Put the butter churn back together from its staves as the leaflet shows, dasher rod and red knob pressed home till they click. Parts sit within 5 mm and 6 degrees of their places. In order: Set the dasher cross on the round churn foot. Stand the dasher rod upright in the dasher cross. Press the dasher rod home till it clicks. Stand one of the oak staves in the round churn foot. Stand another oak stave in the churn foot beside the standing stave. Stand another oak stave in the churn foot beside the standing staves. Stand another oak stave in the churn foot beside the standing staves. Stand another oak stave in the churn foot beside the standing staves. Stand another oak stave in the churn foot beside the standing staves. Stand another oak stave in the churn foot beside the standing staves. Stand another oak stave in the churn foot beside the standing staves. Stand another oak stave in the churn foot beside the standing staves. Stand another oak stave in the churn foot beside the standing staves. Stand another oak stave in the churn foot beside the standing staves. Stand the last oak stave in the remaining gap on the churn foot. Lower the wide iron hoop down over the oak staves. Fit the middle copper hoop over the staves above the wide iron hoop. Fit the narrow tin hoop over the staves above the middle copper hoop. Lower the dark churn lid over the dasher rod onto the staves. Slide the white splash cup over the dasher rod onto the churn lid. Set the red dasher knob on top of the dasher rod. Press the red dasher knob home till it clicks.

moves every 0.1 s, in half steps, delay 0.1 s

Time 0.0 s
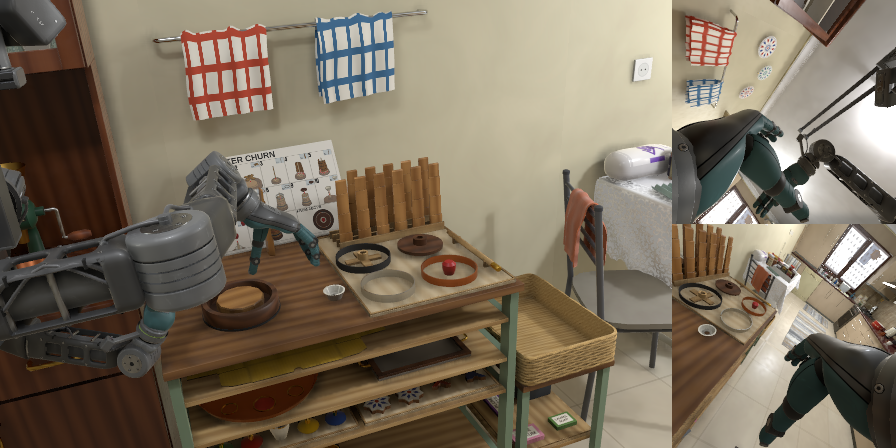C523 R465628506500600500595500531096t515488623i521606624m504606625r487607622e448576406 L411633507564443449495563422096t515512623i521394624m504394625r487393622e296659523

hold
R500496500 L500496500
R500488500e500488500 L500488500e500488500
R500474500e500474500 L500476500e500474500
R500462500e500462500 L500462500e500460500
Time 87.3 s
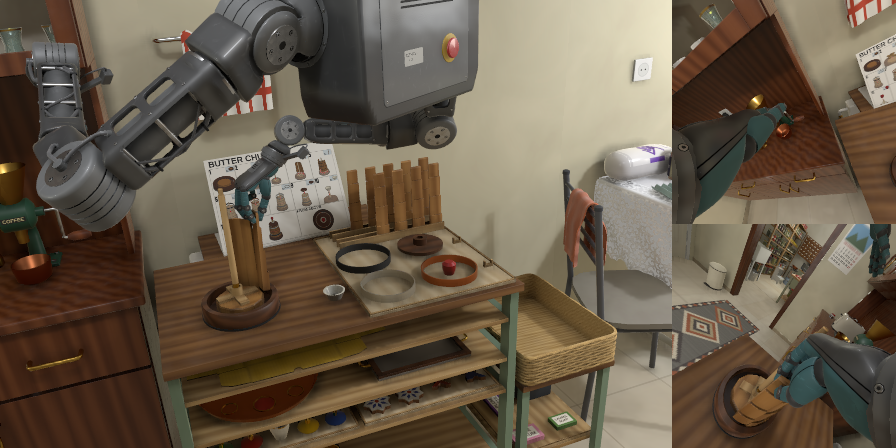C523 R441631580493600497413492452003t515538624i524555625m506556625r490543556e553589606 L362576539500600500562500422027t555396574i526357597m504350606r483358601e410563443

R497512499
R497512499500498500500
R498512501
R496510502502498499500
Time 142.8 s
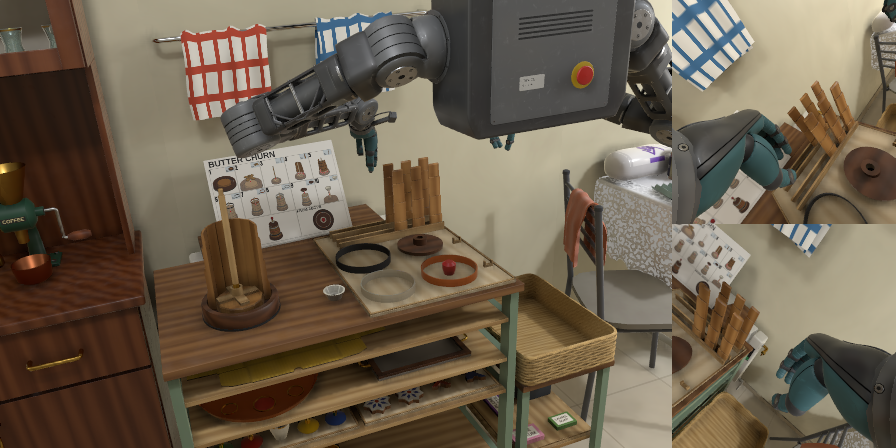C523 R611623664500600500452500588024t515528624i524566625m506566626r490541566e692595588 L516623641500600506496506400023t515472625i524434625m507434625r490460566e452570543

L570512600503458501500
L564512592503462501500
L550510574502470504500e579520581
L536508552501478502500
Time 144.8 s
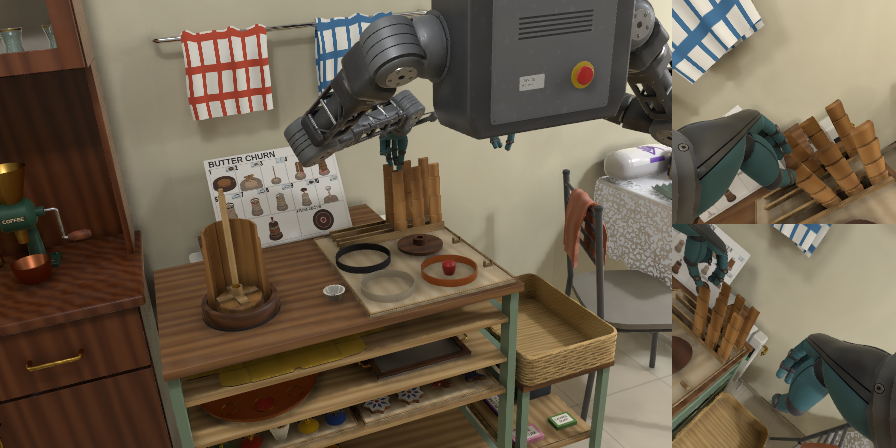C523 R611623664500600500452500588024t515528624i524566625m506566626r490541566e692595588 L534633666497600507535508407023t515472625i524434625m507434625r490460566e480586572

L499534498
hold
L500506500
hold
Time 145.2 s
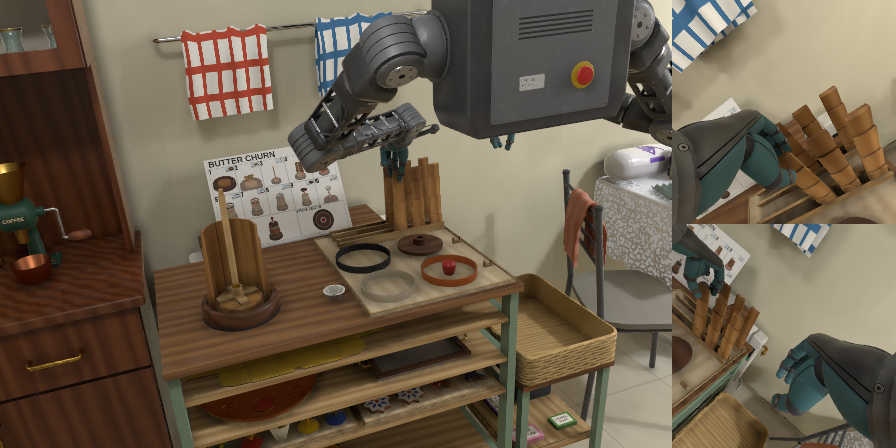C523 R611623664500600500452500588024t515528624i524566625m506566626r490541566e692595588 L534640665497600507535508407023t515472625i524434625m507434625r490460566e482588571

hold
hold
Lt500494500i500504500m500504500
hold
Lt500494499i500504500m500504500
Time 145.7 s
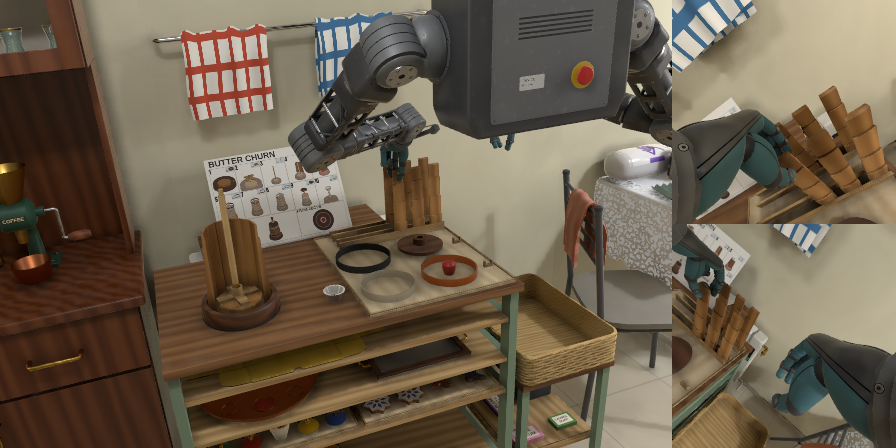C523 R611623664500600500452500588024t515528624i524566625m506566626r490541566e692595588 L534640666497600508535508407018t515469625i524436625m507436625r490460566e482588571

Lt500495499i500504500m500504500
Lt500496500i500504500m500504500
Li500504500m500505500
Lt500497500i500505500m500505500
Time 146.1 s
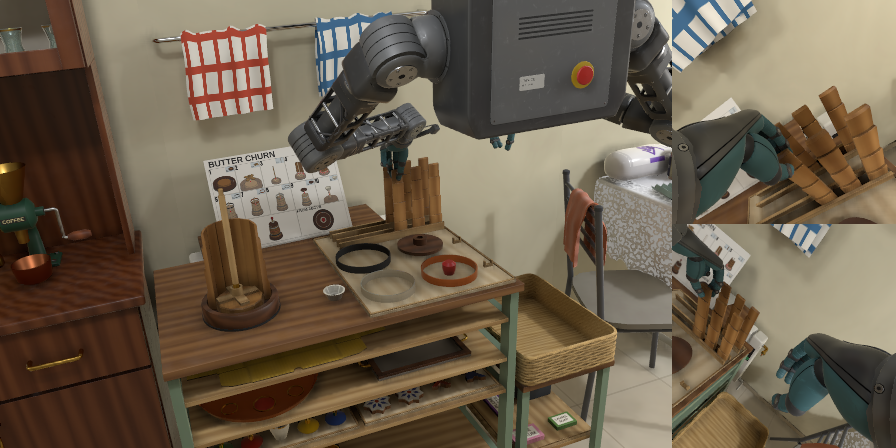C523 R611623664500600500452500588024t515528624i524566625m506566626r490541566e692595588 L534640666497600508535508407007t515463624i524441625m507441625r490460566e482588571

Lt500501500i500505500m499500500
Li500505500m500499500
Lt501492498i499502499m500504499r500500499
Lt501484495i499504498m500508497r500500497
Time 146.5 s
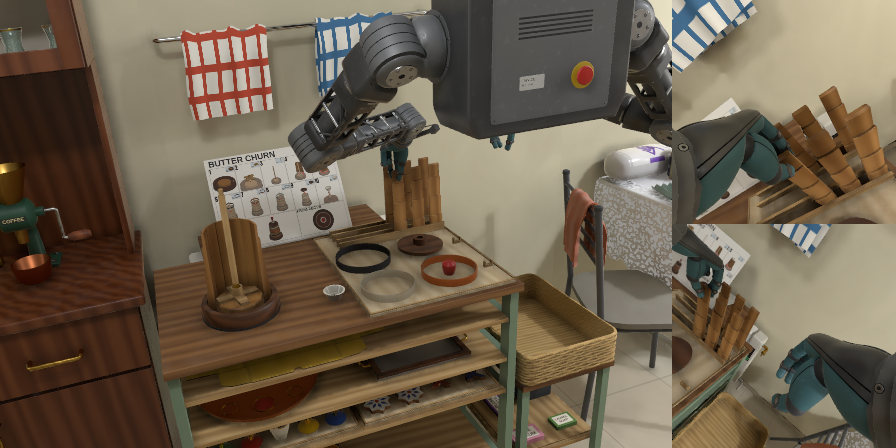C523 R611623664500600500452500588024t515528624i524566625m506566626r490541566e692595588 L534640666497600508535508407006t515465625i524445626m506442625r490460566e482588571

Lt502479492i498507496m499509496
L500488500r500500497e493490505
L500464500i498509496m499509495r500500497
L493442494500502500500t502482493r500500497
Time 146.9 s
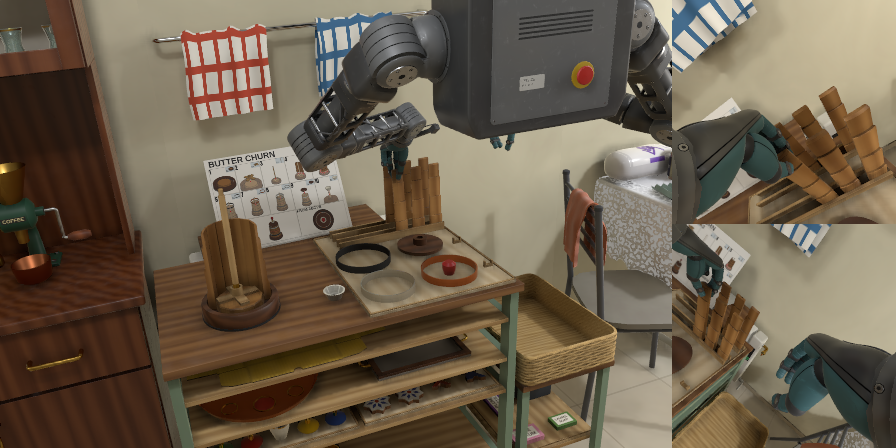C523 R611623664500600500452500588024t515528624i524566625m506566626r490541566e692595588 L534638665497600508535508407002t515461624i524444625m506444625r490460563e482588571

L486436482500508500500r500500497
L471448458500516500500
L451470432500526500500m499509496r500499497
L435488411500534500500e404464405
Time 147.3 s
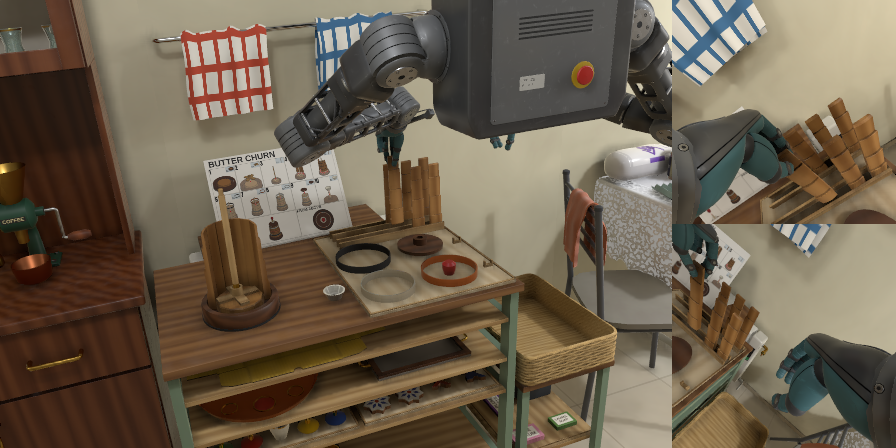C523 R611623664500600500452500588024t515528624i524566625m506566626r490541566e692595588 L531628662498600508530508405002t515462624i523444625m506444625r490460559e475584569

L425496398500538500500e399450385
L422498392500542500500t501482493m500509496r500499499e404436372
L421498390502542499500e418422363
L421498389502542499500
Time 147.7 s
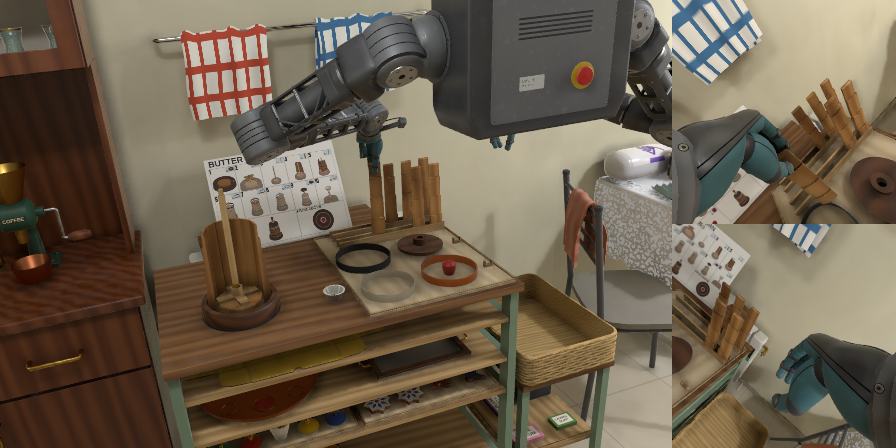C523 R611623664499600500452500588024t515528624i524566625m506566626r490541566e692595588 L515626640499600509501509400002t515462624i523444625m506444625r490458557e455575547

L421498389501542497500r500499499
L422498392499542498500
L425498398500540500500
L432496410502536499500
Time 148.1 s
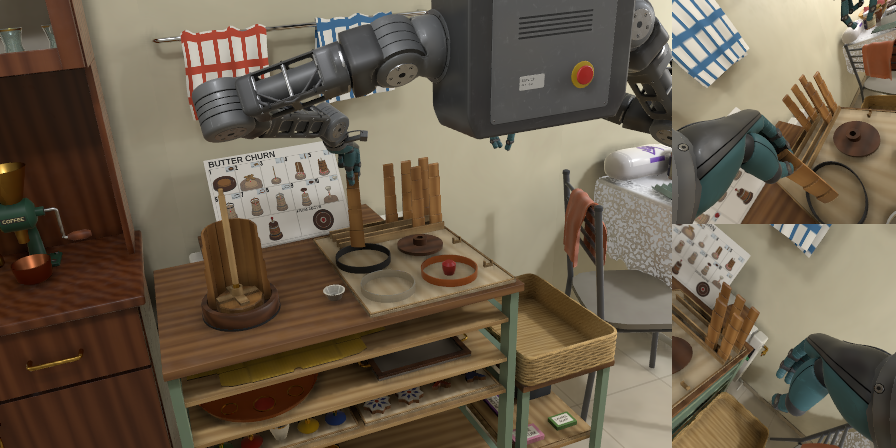C523 R610623664499600500452500588024t515528624i524566625m506566626r490541566e692595588 L500626618502600510472510405002t515462624i523444625m506444625r490457556e444555520

L440496424502530499500
L449498437502524499500
L454500446500520500500
L458500449500518500500
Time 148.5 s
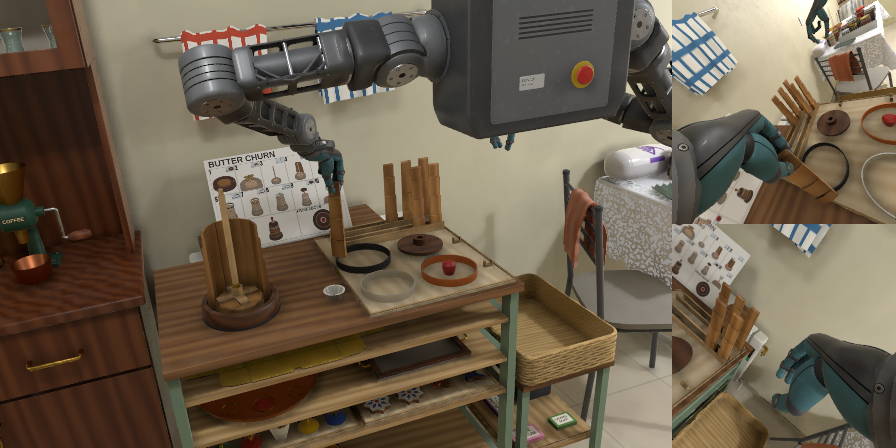C523 R611623664500600500452500588024t515528624i524566625m506566626r490541566e692595588 L488625602504599510453511413002t515462624i523444625m506444625r490457556e444540504

L461498451500518500500
L461500447500520500500
L460500443500522500500
L451498432500526500500
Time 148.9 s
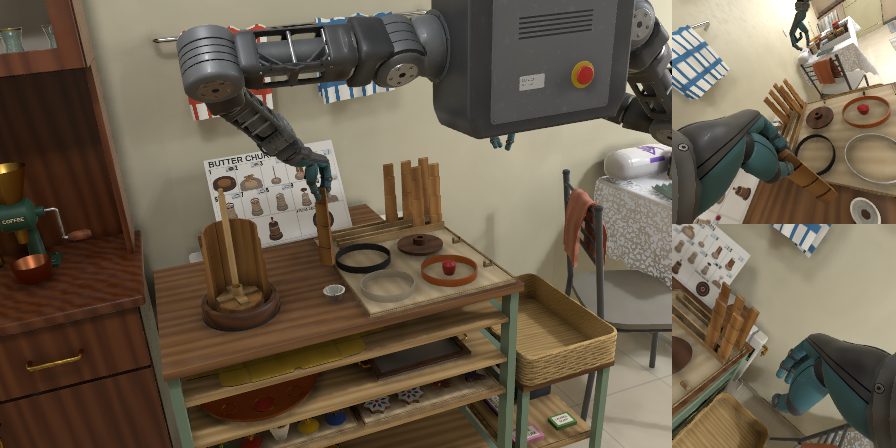C523 R611623664500600500452500588024t515528624i524566625m506566626r490541566e692595588 L482625593506599509443511419002t515462624i523444625m506444625r490457556e447532497

L440498417500528500500
L431498403500528500500e529476446
L427498394500526500500
L425496393500522500500
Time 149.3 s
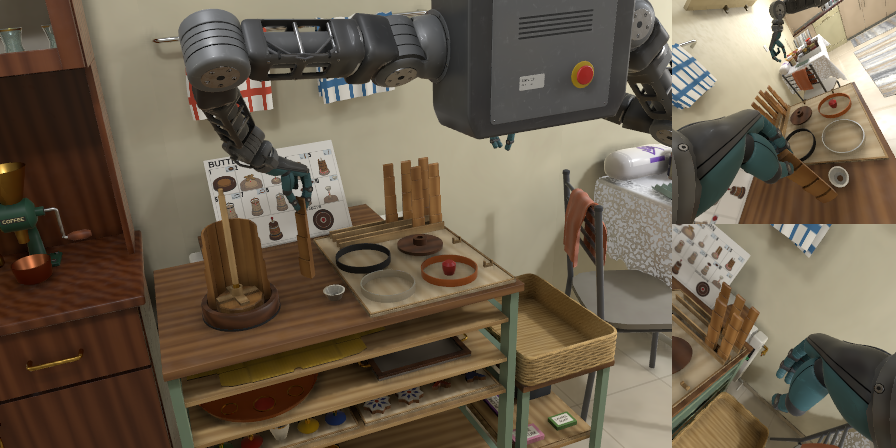C523 R611623664500600500452500588024t515528624i524566625m506566626r490541566e692595588 L470624578507599509429511430002t515462624i523444625m506444625r490457556e451526488

L419496394500518500500
L411498401500512500500
L401498413
L390498433498504501500
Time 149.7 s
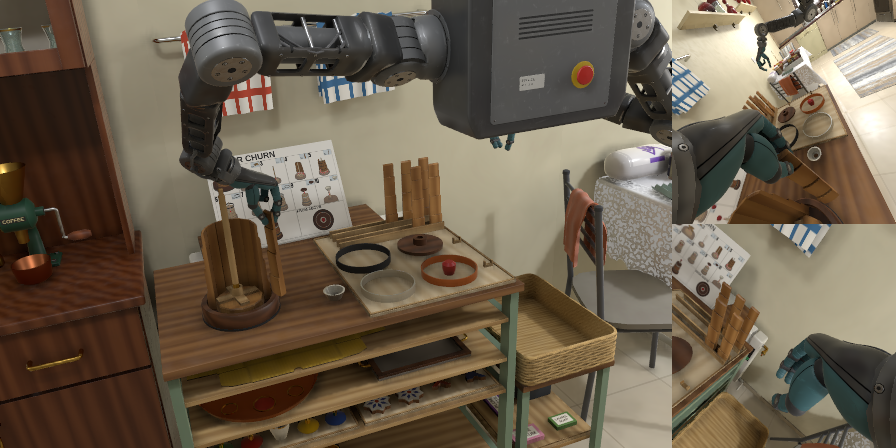C523 R611623664500600500452500588024t515528624i524566625m506566626r490541566e692595588 L454624557509599509421513440002t515462624i523444625m506444625r490457556e457523479

L378500455498502501500
L372504482
L372506502
L381508517
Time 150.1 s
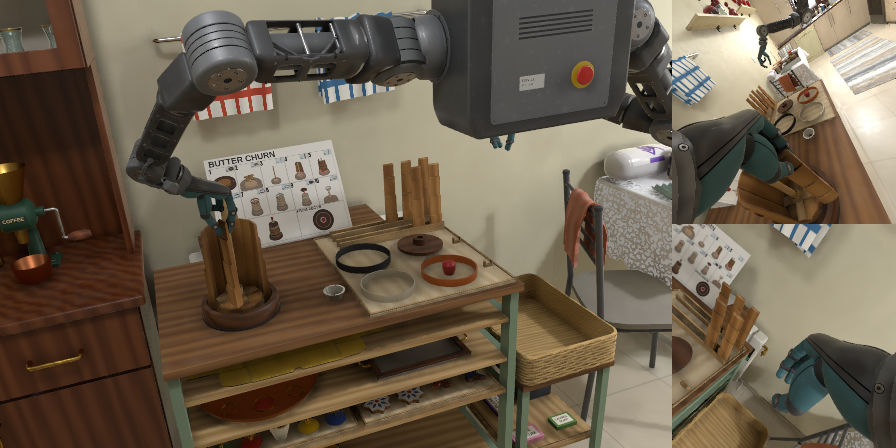C523 R611623664500600500452500588024t515528624i524566625m506566626r490541566e692595588 L426624547510599509420513441002t515462624i523444625m506444625r490457556e454527483

L395510524
L426514530
L461516537
L495516539
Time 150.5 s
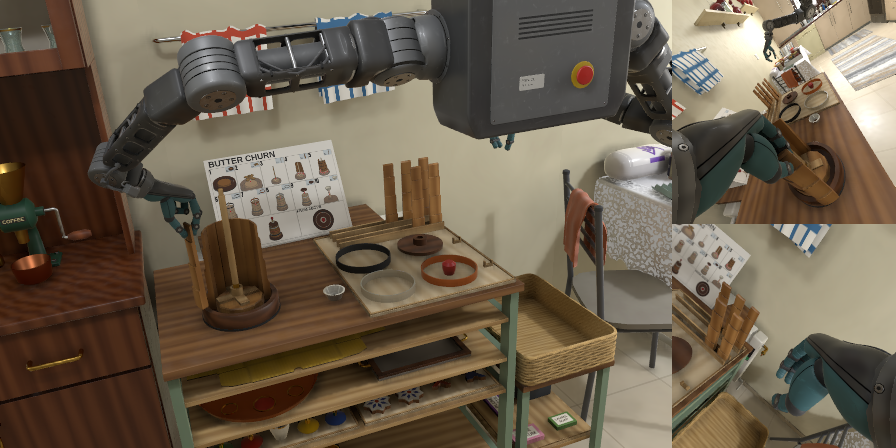C523 R610623664500600500452500588024t515528624i524566625m506566626r490541566e692595588 L408626552510599509420513441002t515462624i523444625m506444625r490457556e447536497

L521514537
L527510527
L519504514
hold
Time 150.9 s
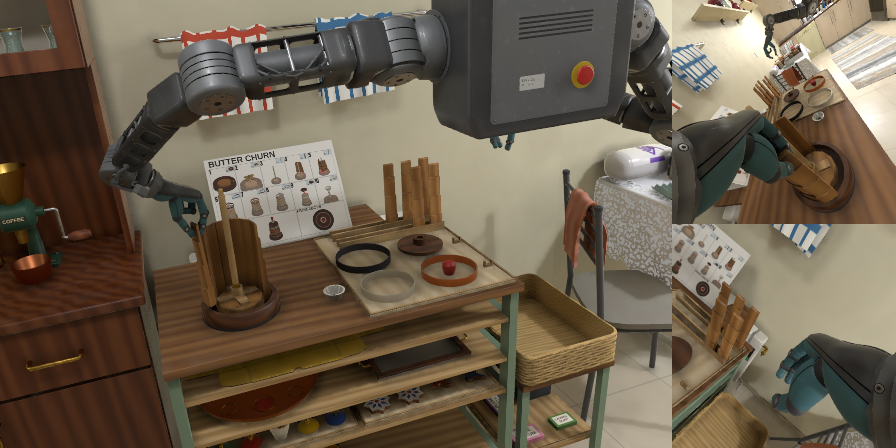C523 R611623664500600500452500588024t515528624i524566625m506566626r490541566e692595588 L411629558509599508420512441002t515462624i523444625m506444625r490457556e446538500

hold
hold
hold
hold
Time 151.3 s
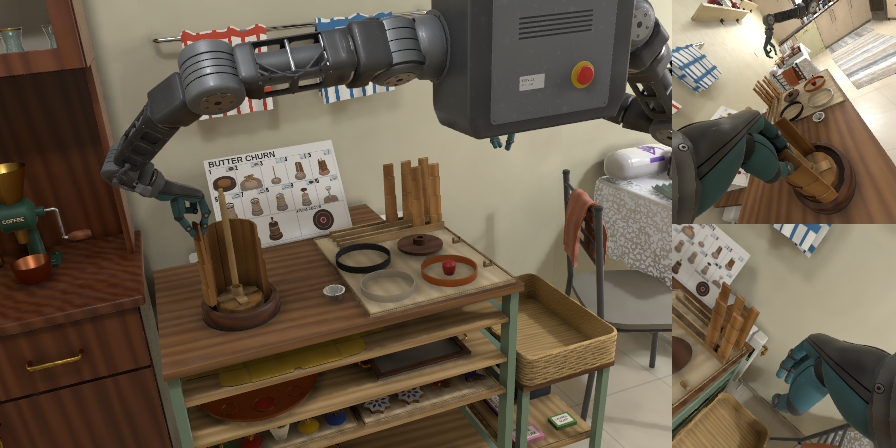C523 R611623664500600500452500588024t515528624i524566625m506566626r490541566e692595588 L411628558509599508420512441002t515462624i523444625m506444625r490457556e446538500

hold
L499500503500502500500
L499504507501504502500
L500506511499506503500
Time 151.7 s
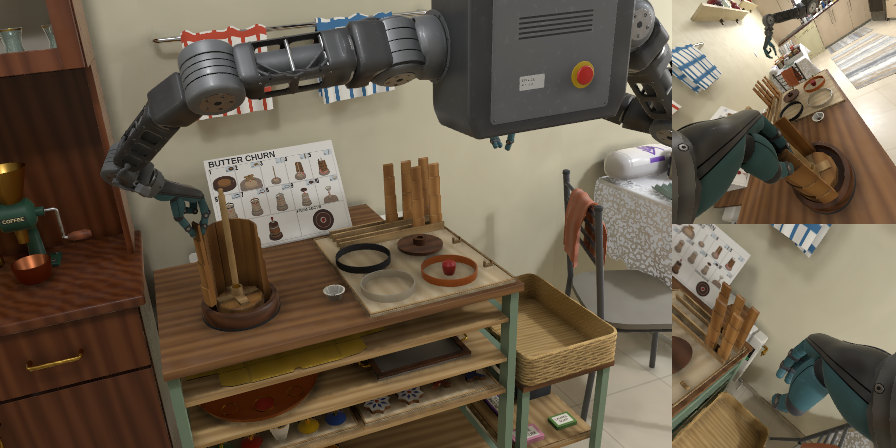C523 R611623664500600500452500588024t515528624i524566625m506566626r490541566e692595588 L411629558509599508420512441002t515462624i523444625m506444625r490457556e446538500

L503506512499508503500t500483494
L502506510499508503500
L500506511501506502500
L502506510500506500500
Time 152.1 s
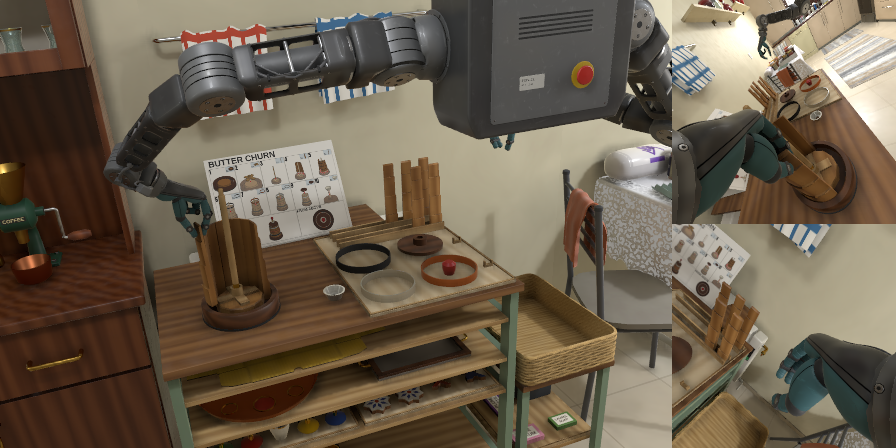C523 R611623664500600500452500588024t515528624i524566625m506566626r490541566e692595588 L412630561508599507417510445003t515462624i523444625m506444625r490457556e445539502

L505506511500506500500
L506506508500506500500
L505506507500506500500
L504508505
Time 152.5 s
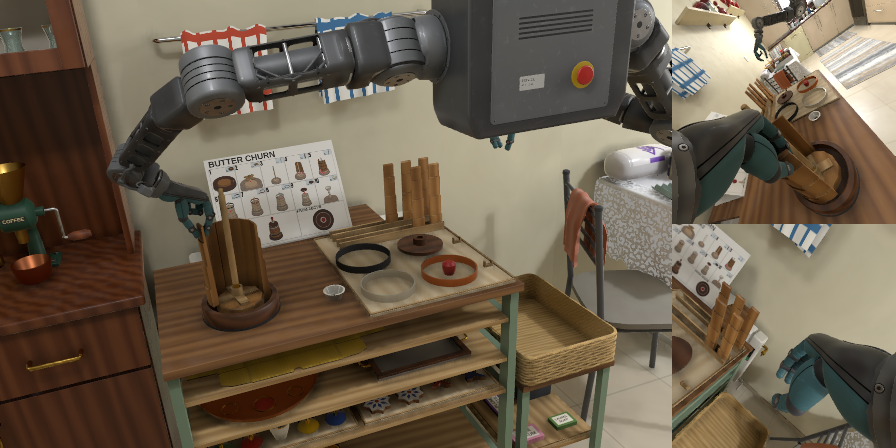C523 R611623664500600500452500588024t515528624i524566625m506566626r490541566e692595588 L412631562508599507415510449003t515462624i523444625m506444625r490457556e445540504

L502510504
L501512502499502503500
L501512502
L501512502
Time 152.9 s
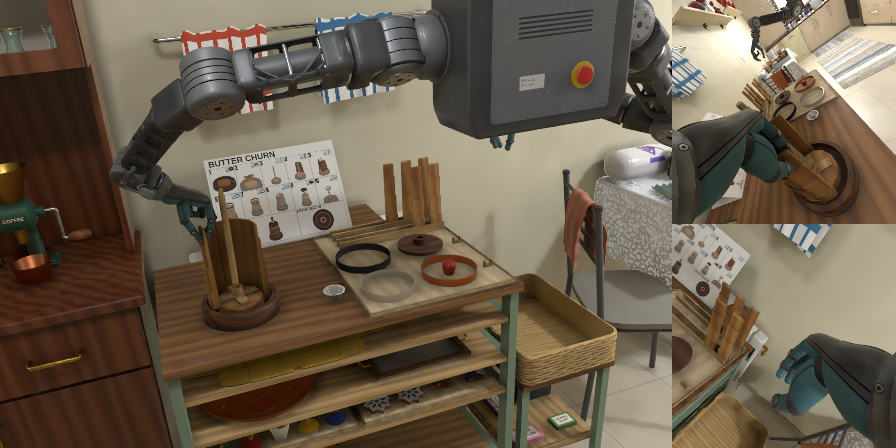C523 R611623664500600500452500588024t515528624i524566625m506566626r490541566e692595588 L413634563507600507414509451003t515462624i523444625m506444625r490457556e444541505

L501512502500502500500
L501510502
L502510504498502501500
L502512504
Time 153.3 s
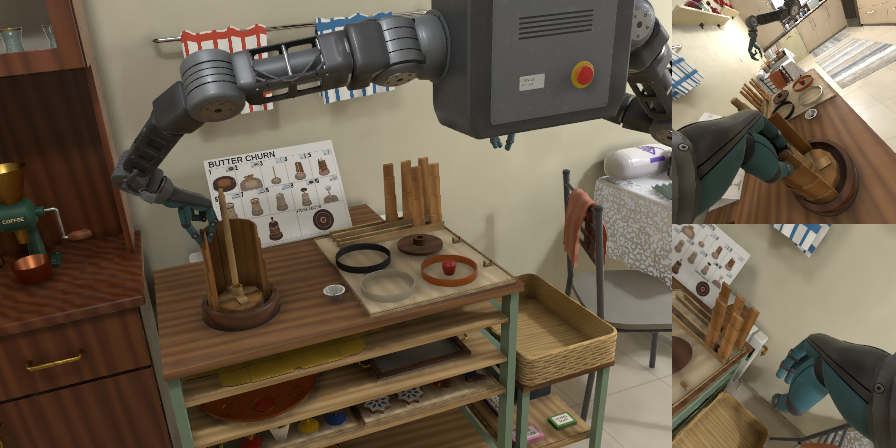C523 R611623664500600500452500588024t515528624i524566625m506566626r490541566e692595588 L413636563507600506413509452003t515462624i523444625m506444625r490457556e444542507

L503512503499502503500
L503512501
L503510501
L501508502
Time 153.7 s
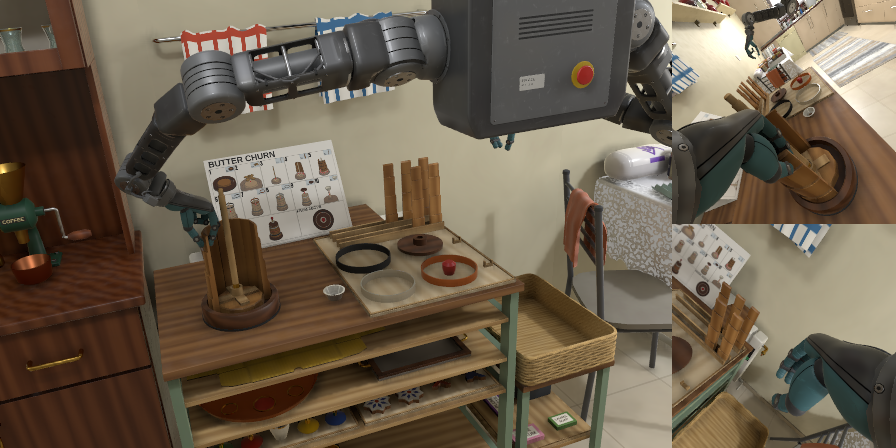C523 R611623664500600500452500588024t515528624i524566625m506566626r490541566e692595588 L414638564506600506412508452003t515462624i523444625m506444625r490457556e444543508

hold
L502500499
L502500499t502482493m499510495
hold
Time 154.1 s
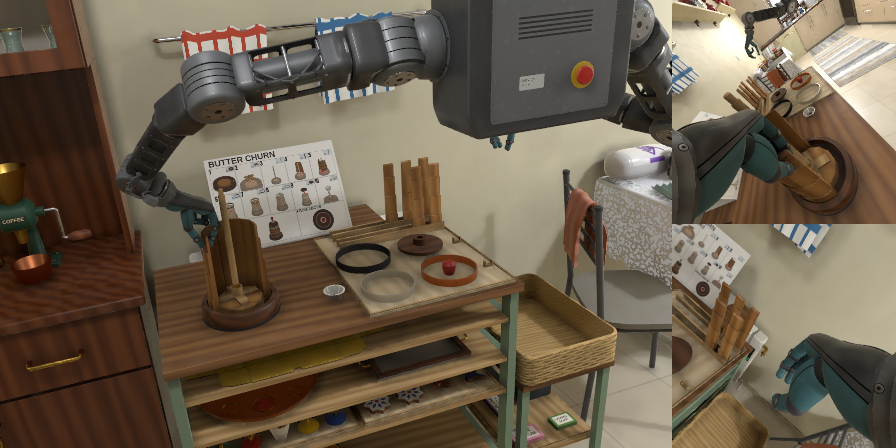C523 R611623664500600500452500588024t515528624i524566625m506566626r490541566e692595588 L414638564506600506412508452002t515462624i523444625m506444625r490457556e444543508

hold
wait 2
L497500499t501486495i499507498m500508496
Lt500495498i500503499m500503498
L500500500t500501500i500499500m500499500
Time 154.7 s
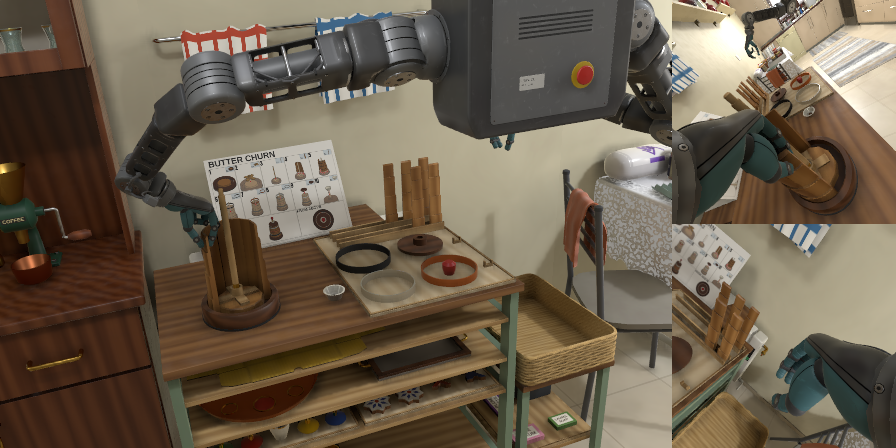C523 R611623664500600500452500588024t515528624i524566625m506566626r490541566e692595588 L413638564506600506412508452003t515462624i524444625m506444625r490457556e444543508

Lt500503500i500497500m499497500
Lt500504500i500495500m500495500
Lt500509500i500491500m500491500r500502504
Lt500507500i500494500m500493500r500501505
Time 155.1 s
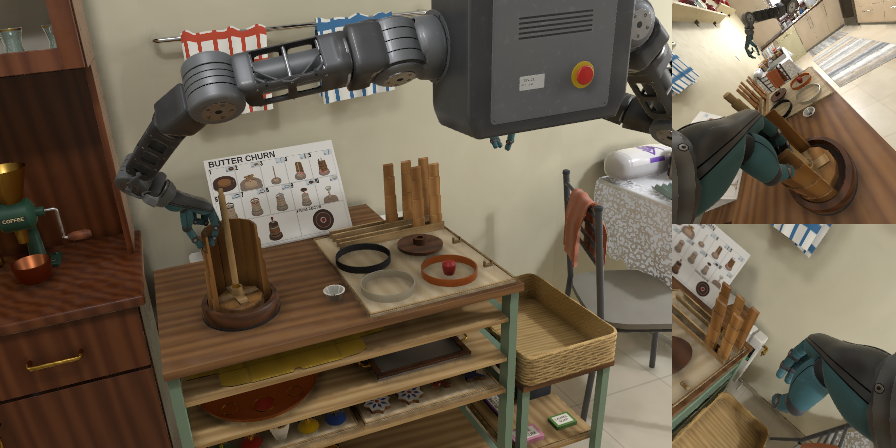C523 R611623664500600500452500588024t515528624i524566625m506566626r490541566e692595588 L413638564506600506412508452011t515466624i524440625m506440625r490457556e444543508

Lr500501505
Li500499500r500501506
L503498501
Lr500501504
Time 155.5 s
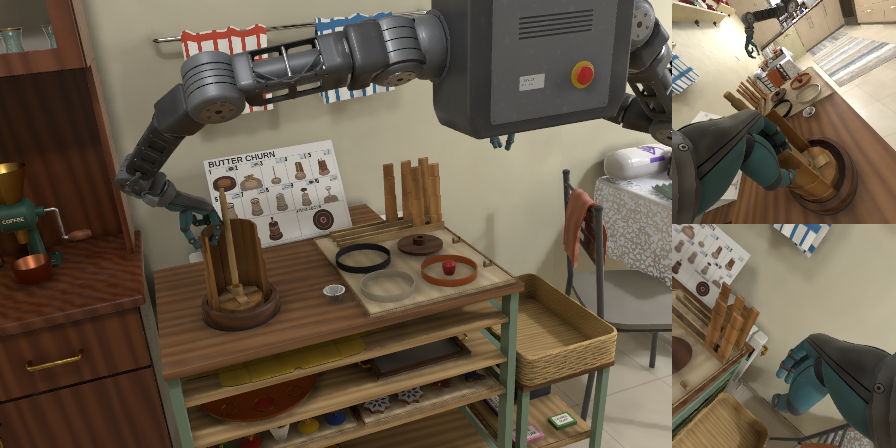C523 R611623664500600500452500588024t515528624i524566625m506566626r490541566e692595588 L413638564506600506412508452022t515472624i524435625m506434625r490459564e444543508

hold
hold
L500476500
L497452499
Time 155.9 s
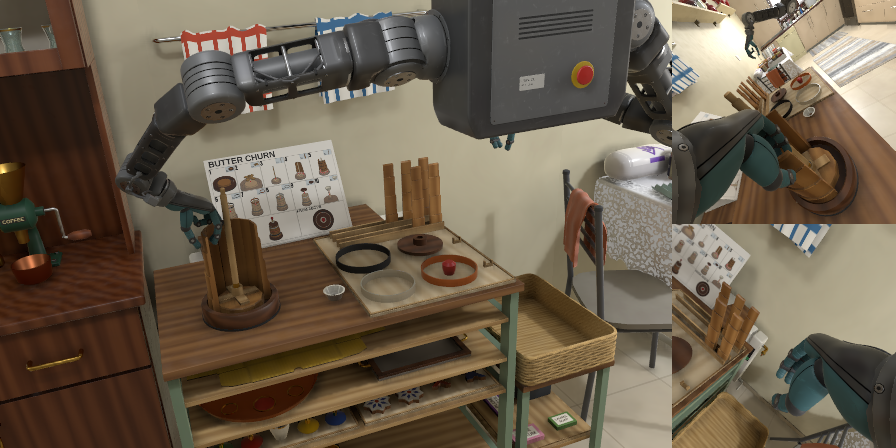C523 R611623664500600500452500588024t515528624i524566625m506566626r490541566e692595588 L414638564506600506412508452023t515472624i524434625m506434625r490460566e444543508

L486438493
L476440491
L478444505499496498500
L486448528499490498500
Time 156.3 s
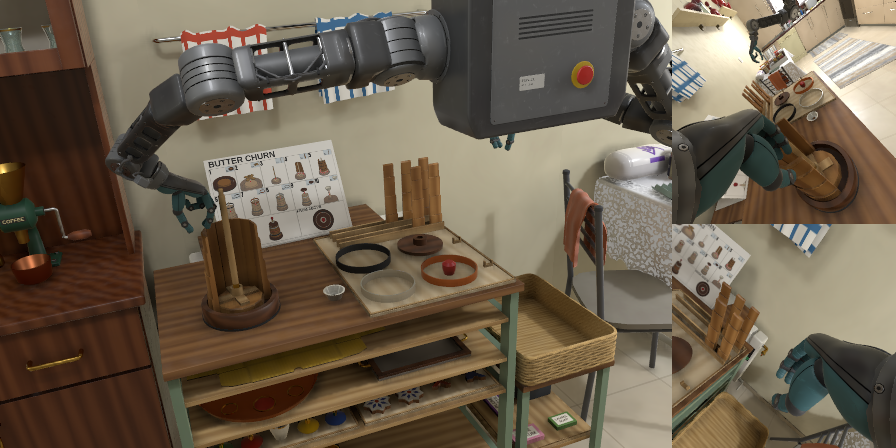C523 R611623664500600500452500588024t515528624i524566625m506566626r490541566e692595588 L411626563506600506412508452023t515472624i524434625m506434625r490460566e445539503

L504450564500484500500
L518452590500478500500
L536466611500472500500
L547482617501470497500
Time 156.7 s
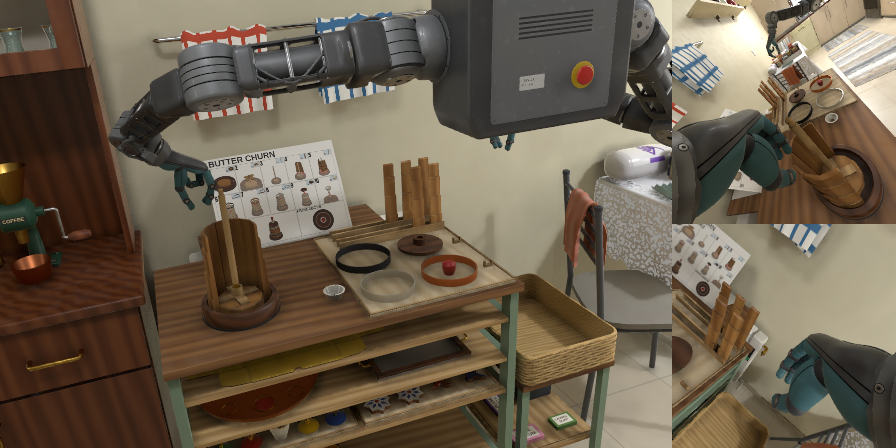C523 R611623664500600500452500588024t515528624i524566625m506566626r490541566e692595588 L412616577505600505419507442023t515472624i524434625m506434625r490460566e445538504

L564498616502468499500
L574506609502468499500
L585512600502468499500
L593512592502470499500
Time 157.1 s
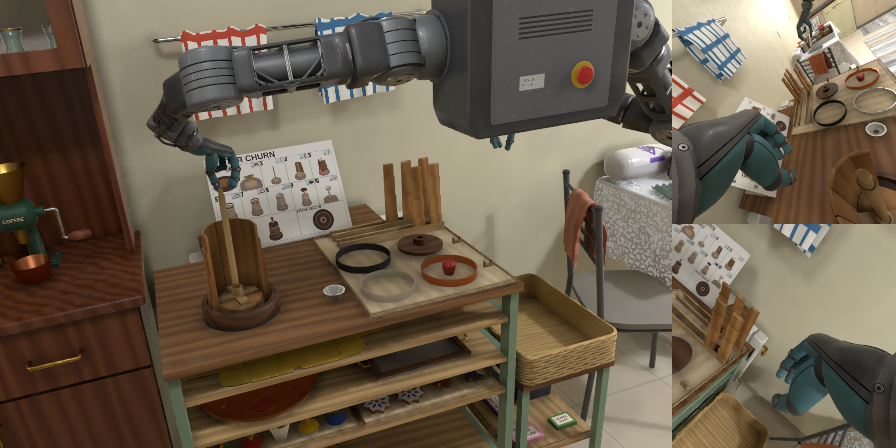C523 R611623664500600500452500588024t515528624i524566625m506566626r490541566e692595588 L425616599504600506434507425023t515472624i524434625m506434625r490460566e444539507

L600510589500470500500
L603510586500470500500
L602510584502470499500
L601510580501472497500
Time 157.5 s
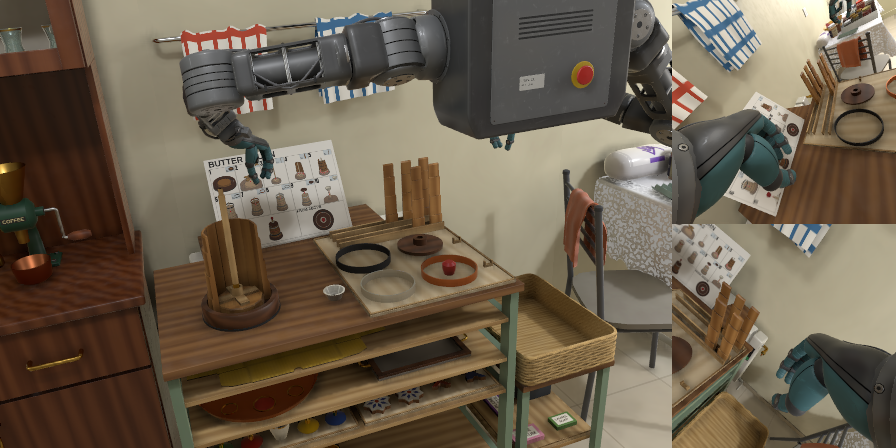C523 R611623664500600500452500588024t515528624i524566625m506566626r490541566e692595588 L445618617502600507451507413023t515472624i524434625m506434625r490460566e443541511

L596508576501474497500e494510551
L590508570502476499500e496510556
L584506568502476499500
L586510567499476498500
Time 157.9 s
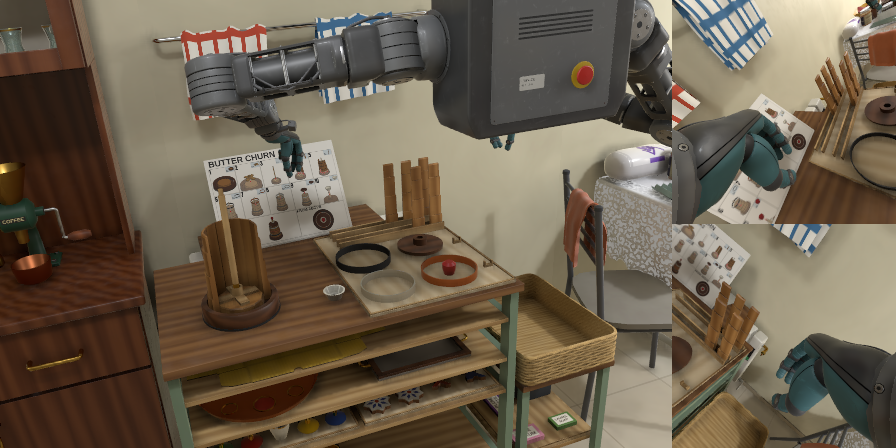C523 R611623664500600500452500588024t515528624i524566625m506566626r490541566e692595588 L462619630502600507466508406023t515472624i524434625m506434625r490460566e442544521

L590510572500474500500
L595510576500472500500
L601510580500470500500
L602510584500470500500
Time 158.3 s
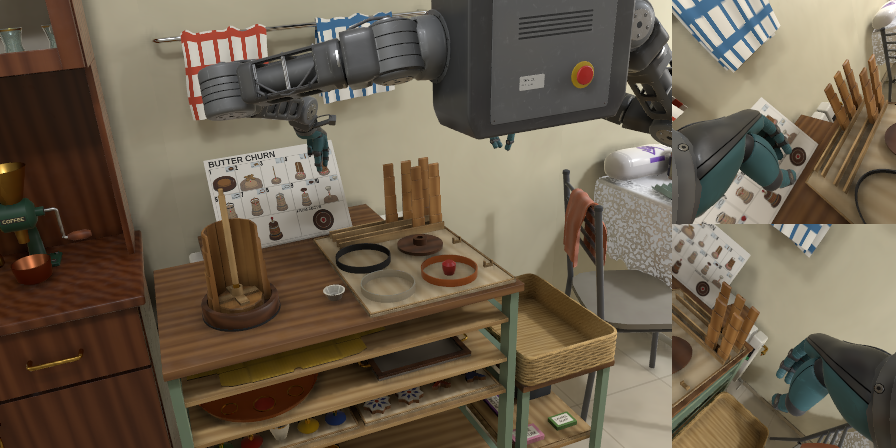C523 R610623664500600500452500588024t515528624i524566625m506566626r490541566e692595588 L480622644501600507483507402023t515472624i524434625m506434625r490460566e444550536

L605510585502470499500e544542612
L604510583502470499500
L602510584500470500500
L602510582500470500500
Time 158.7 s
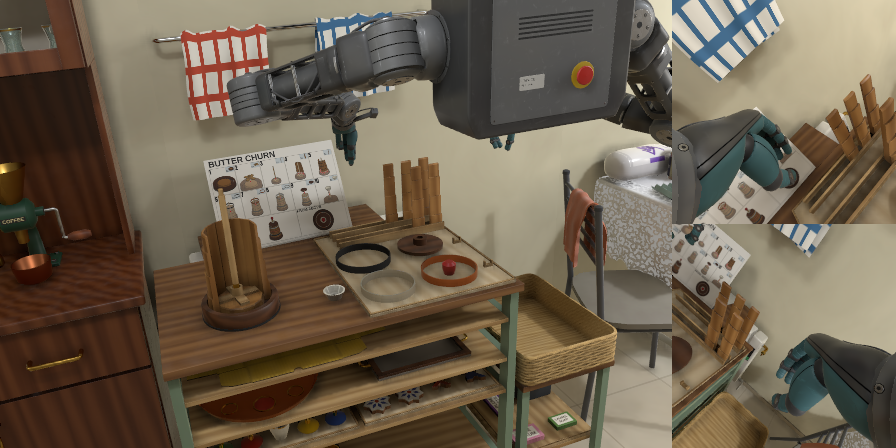C523 R611623664500600500452500588024t515528624i524566625m506566626r490541566e692595588 L501623661500600508504508400023t515472624i524434625m506434625r490460566e453559559

L600510579501470502500
L590508572501472502500e593522592
L573506557500480500500e580510572
L549504542500486500500
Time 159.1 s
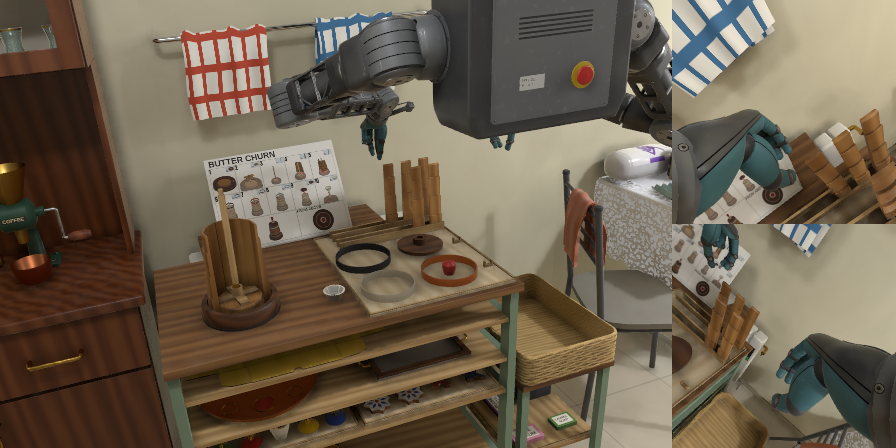C523 R611623664500600500452500588024t515528624i524566625m506566626r490541566e692595588 L523626678498600507526507404023t515472624i524434625m506434625r490460566e471566579

L525504522
L510502507
hold
hold
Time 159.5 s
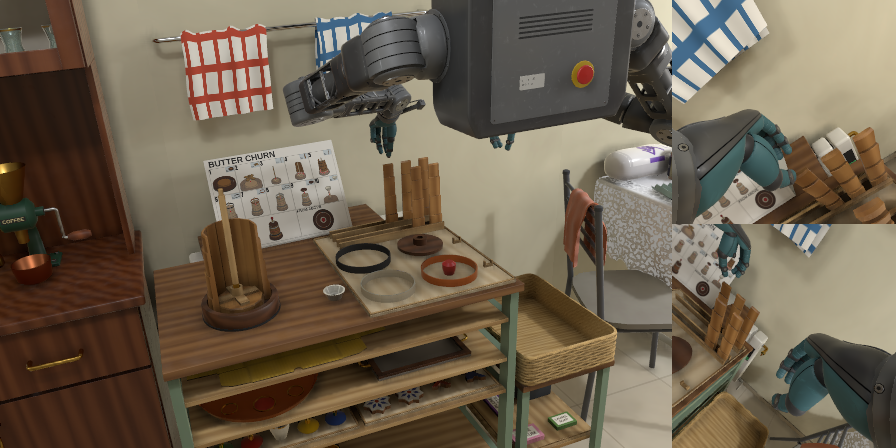C523 R611623664500600500452500588024t515528624i524566625m506566626r490541566e692595588 L528626682498600507531507405023t515472624i524434625m506434625r490460566e479567586

hold
L504522498500496500500
L505542498500492500500
L507556497500492500500
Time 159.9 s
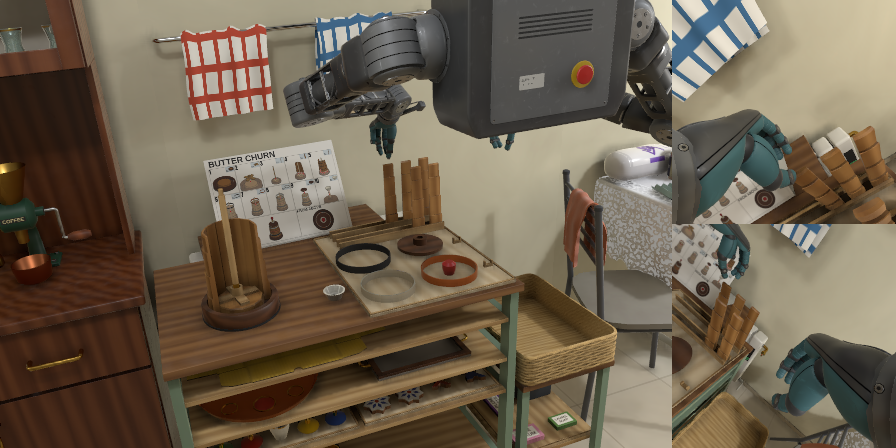C523 R610623664500600500452500588024t515528624i524566625m506566626r490541566e692595588 L528629682498600507532507406023t515472624i524434625m506434625r490460566e479567585

L504552498
L500542500
L499532498
L498518501
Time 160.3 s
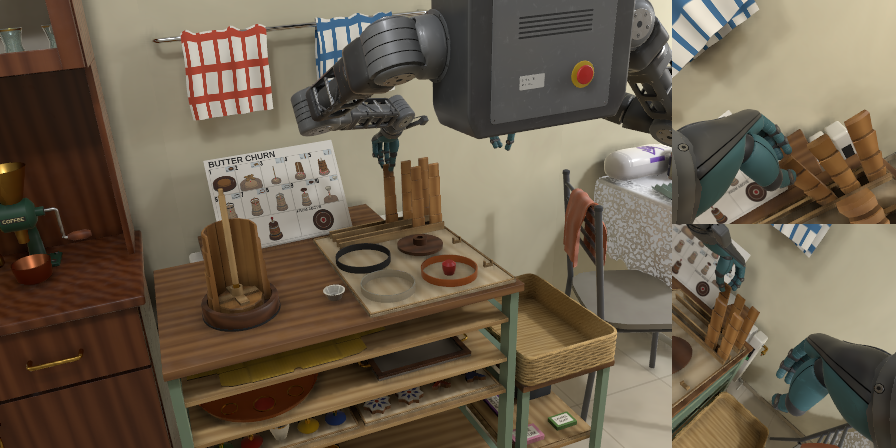C523 R611623664500600500452500588024t515528624i524566625m506566626r490541566e692595588 L529638682498600507535507407023t515472624i524434625m506434625r490460566e483572585

L500508500
hold
hold
Lt500495500i500504500m500505500
hold
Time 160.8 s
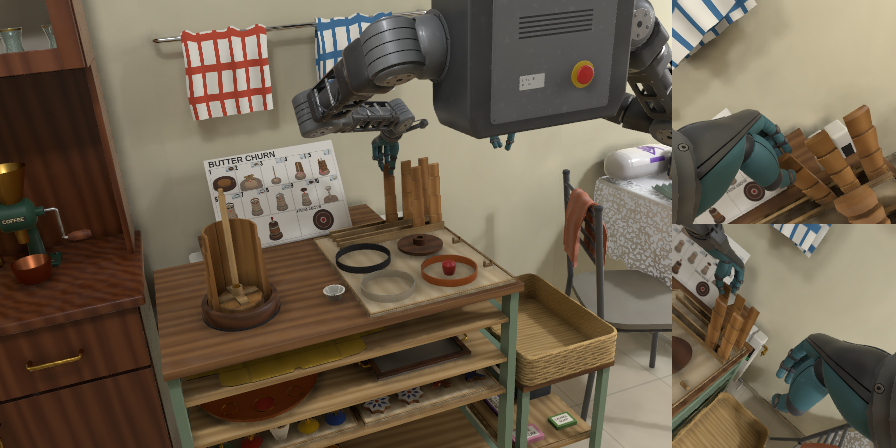C523 R611623664500600500452500588024t515528624i524566625m506566626r490541566e692595588 L529640682497600507535508407023t515472624i524434625m506434625r490460566e484573585

Lt500495500i500505500m500505500
Lt500496500i500505500m500505500
Lt500496500i500505500m500505500
Lt500496500i500505500m500505500
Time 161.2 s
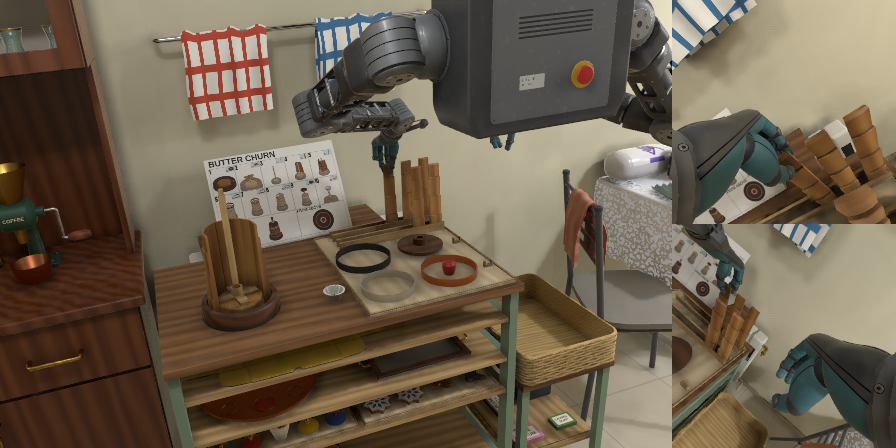C523 R611623664500600500452500588024t515528624i524566625m506566626r490541566e692595588 L529640682497600507535508407009t515466624i524441625m506441625r490460566e484573585

Lt500495500i500505500m500505500
Lt500500499i500505500m501500500
Lt500496499i499502500m500502499
Lt501488496i498504498m500505497r500500498
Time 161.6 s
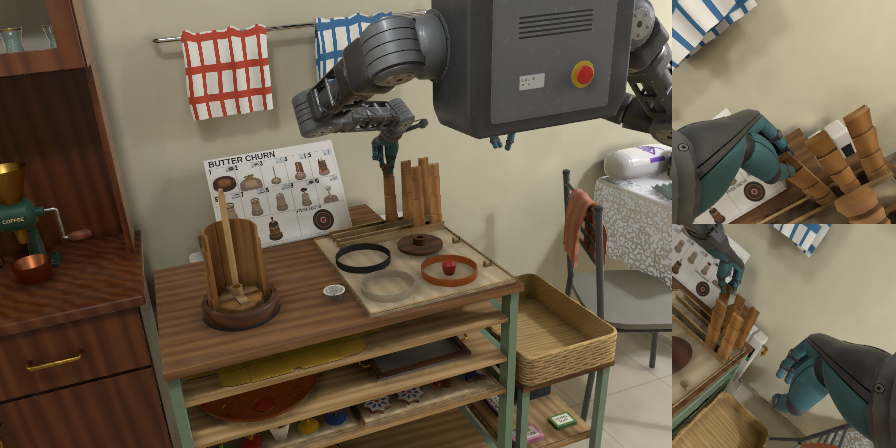C523 R611623664500600500452500588024t515528624i524566625m506566626r490541566e692595588 L529640682497600507535508407005t515465625i524445626m507444626r490460566e484573585

Lt502481494i498506497m499508496r500500497
Lt502480492i498508496m499509495r500500497
L500484500t502481493i498509496r500500497e493488503
L500460500r500500497e487478506
